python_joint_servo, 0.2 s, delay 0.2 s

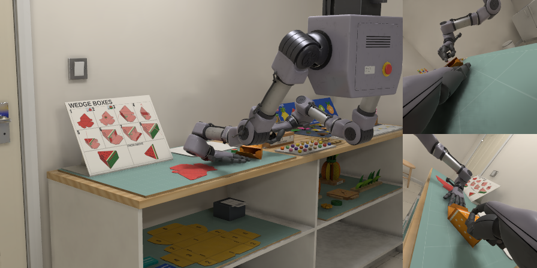R joints 16 4 94 57 -82 -60, 535 -126 847, 15 34 -93, 37 85 37, 0, tips 33 78 95, 26 110 121, 5 40 64, -11 37 59, -27 36 54. L joints 30 1 58 60 -91 -93, 522 97 758, -1 -38 -92, 3 92 -38, 30, tips 56 -104 74, 30 -144 97, 5 -155 101, -20 -145 97, -44 -122 85. Torso joints 453. Base. Camera -1155 1464 1297, 80 -58 -17, -59 -81 0
right.servo_j([0.283, 0.077, 1.647, 0.996, -1.432, -1.047])
right.gripper.move(0.000)
right.move_thumb(0.033, 0.078, 0.095)
right.move_index(0.026, 0.110, 0.121)
right.move_middle(0.005, 0.040, 0.064)
right.move_ring(-0.011, 0.037, 0.059)
right.move_little(-0.027, 0.036, 0.054)
left.servo_j([0.521, 0.023, 1.017, 1.055, -1.595, -1.623])
left.gripper.move(0.030)
left.move_thumb(0.056, -0.104, 0.074)
left.move_index(0.030, -0.144, 0.097)
left.move_middle(0.005, -0.155, 0.101)
left.move_ring(-0.020, -0.145, 0.097)
left.move_little(-0.044, -0.122, 0.085)
torso.move(0.453)
base.move(0.000, 0.000, 0.000)

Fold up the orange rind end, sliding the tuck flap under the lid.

right.servo_j([0.274, 0.073, 1.613, 0.992, -1.404, -1.082])
right.move_index(0.027, 0.110, 0.121)
right.move_middle(0.005, 0.040, 0.065)
right.move_little(-0.027, 0.036, 0.055)
left.servo_j([0.535, -0.011, 1.044, 1.015, -1.609, -1.582])
left.gripper.move(0.028)
left.move_index(0.030, -0.143, 0.097)
left.move_middle(0.005, -0.152, 0.102)
